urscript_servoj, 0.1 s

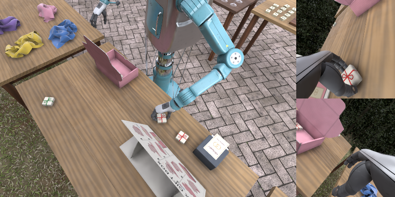R joints 40 77 -64 128 33 -38 44, 413 -265 940, 13 6 -99, 89 43 14, 72, tips 15 3 124, 21 90 126, 4 91 125. L joints -39 44 24 101 71 -38 -45, 279 499 800, 4 13 -99, -93 36 1, 50, tips 15 -11 124, 21 -76 125, 4 -75 125. Torso joints 369. Base. Camera 552 868 1669, -25 -49 -83, -92 38 4
servoj([0.6964, 1.3376, -1.1094, 2.2278, 0.5827, -0.6559, 0.7645]) # right
rq_move(63) # right
set_thumb([0.015, 0.003, 0.124]) # right
set_index([0.021, 0.090, 0.126]) # right
set_middle([0.004, 0.091, 0.125]) # right
servoj([-0.6758, 0.7762, 0.4225, 1.7619, 1.2434, -0.6590, -0.7842]) # left
rq_move(123) # left
set_thumb([0.015, -0.011, 0.124]) # left
set_index([0.021, -0.076, 0.125]) # left
set_middle([0.004, -0.075, 0.125]) # left
set_torso([0.369])
set_base([0.000, 0.000, 0.0000])

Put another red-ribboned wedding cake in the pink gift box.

set_index([0.021, 0.090, 0.125]) # right
set_middle([0.004, 0.090, 0.125]) # right
rq_move(164) # left
set_thumb([0.015, -0.018, 0.124]) # left
set_index([0.021, -0.070, 0.125]) # left
set_middle([0.004, -0.072, 0.124]) # left
